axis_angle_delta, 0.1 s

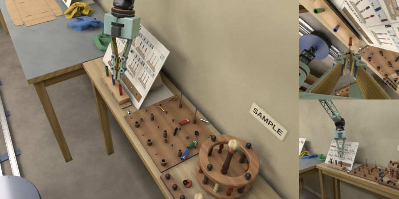R 764 -76 151, -27 -22 -94, 64 -77 0, 4. Camera 453 -895 869, 35 61 -71, 87 -49 0

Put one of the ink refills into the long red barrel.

position: 0.0 0.0 -1.7; rotation: 0.12 -0.95 0.28 0.4; gripper: 0.0
